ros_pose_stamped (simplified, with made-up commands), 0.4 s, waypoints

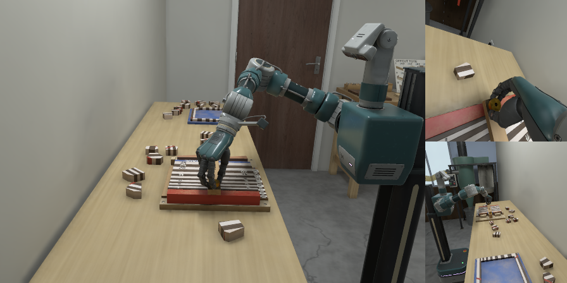R 523 154 902, 0 0 -100, 67 74 0, 21, tips 13 29 124, 25 64 125, 5 67 125, -10 43 56, -22 42 51. Base. Camera 554 1049 1316, -2 -95 -32, -100 1 3
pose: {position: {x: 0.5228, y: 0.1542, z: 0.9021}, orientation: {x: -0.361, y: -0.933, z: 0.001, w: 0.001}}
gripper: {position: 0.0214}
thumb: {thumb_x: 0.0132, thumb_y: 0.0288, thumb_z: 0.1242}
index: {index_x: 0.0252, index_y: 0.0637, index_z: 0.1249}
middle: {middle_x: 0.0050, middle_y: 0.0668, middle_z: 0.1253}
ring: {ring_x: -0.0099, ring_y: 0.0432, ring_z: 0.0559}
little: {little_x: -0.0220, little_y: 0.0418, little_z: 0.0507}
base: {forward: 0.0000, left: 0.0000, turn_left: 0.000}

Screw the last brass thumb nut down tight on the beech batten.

pose: {position: {x: 0.5251, y: 0.1529, z: 0.9027}, orientation: {x: -0.371, y: -0.929, z: 0.002, w: -0.001}}
gripper: {position: 0.0081}
thumb: {thumb_x: 0.0122, thumb_y: 0.0289, thumb_z: 0.1242}
index: {index_x: 0.0252, index_y: 0.0627, index_z: 0.1250}
middle: {middle_x: 0.0050, middle_y: 0.0658, middle_z: 0.1253}
ring: {ring_x: -0.0101, ring_y: 0.0427, ring_z: 0.0556}
little: {little_x: -0.0216, little_y: 0.0418, little_z: 0.0506}
base: {forward: 0.0000, left: -0.0001, turn_left: 0.000}
